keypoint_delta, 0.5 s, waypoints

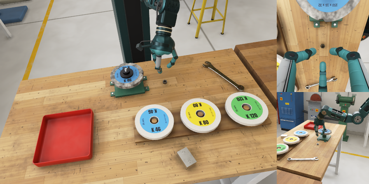R 53 586 618, 0 100 -1, 38 0 92, 41, tips 0 -29 152, 25 14 152, -25 14 152. Base. Camera 697, -7 77 63, 100 9 0

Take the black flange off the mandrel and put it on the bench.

R390465492499500496501499505t500500500i501501500m499500500 B500500500
